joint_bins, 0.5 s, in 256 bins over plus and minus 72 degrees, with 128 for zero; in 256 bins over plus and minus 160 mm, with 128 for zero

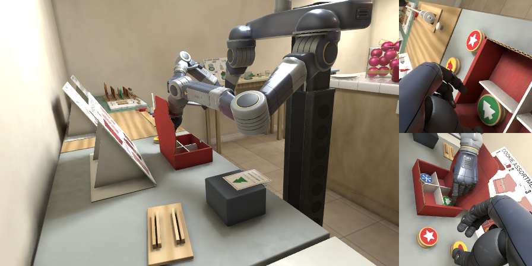R joints 93 46 -50 108 97 -106 -49, 341 -338 179, 12 18 -98, 55 81 22, 24, tips 15 27 124, 23 66 126, 6 66 126, -10 41 66, -21 39 59. L joints 8 64 -77 82 71 -60 -48, 458 -132 76, 34 -6 -94, 30 95 5, 37, tips 15 -11 124, 15 -82 125, 6 -43 69, -10 -41 60, -22 -40 54. Torso joints 567. Base. Camera 715 831 397, -35 -89 -30, -92 38 -6

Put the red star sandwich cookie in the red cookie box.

128 128 128 128 128 128 128 64 128 128 128 128 128 128 128 128 128 128 128 128 128 128 128 128 130 128 129 130 128 129 98 128 128 128 128 128 128 128 128 130 128 128 131 128 128 129 129 128 128 128
